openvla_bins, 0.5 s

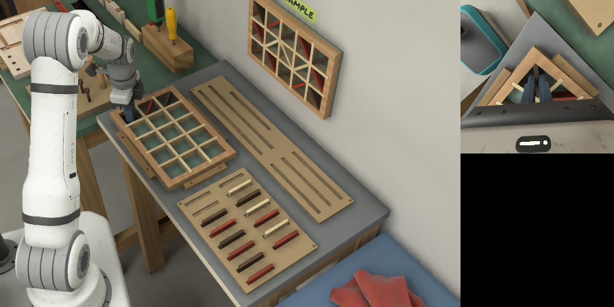R -273 -104 1470, 0 66 75, 17 -74 65, 7. Camera 1049, 0 -66 -75

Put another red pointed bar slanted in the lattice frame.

128 128 129 128 128 128 46
